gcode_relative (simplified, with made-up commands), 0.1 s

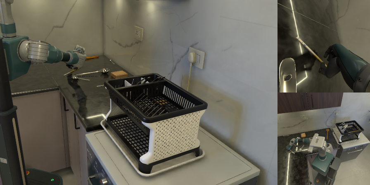R 729 6 19, 34 -3 -94, 10 100 0, 9, tips 18 30 106, 18 64 107, 7 44 74, -10 40 66, -22 39 59. Base. Camera -1134 -1058 761, 88 23 -41, 27 -96 4

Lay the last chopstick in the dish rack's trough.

G91 G1 X-2.2 Y-0.1 Z0.0 A0.0 B0.0 C0.0 S9.7
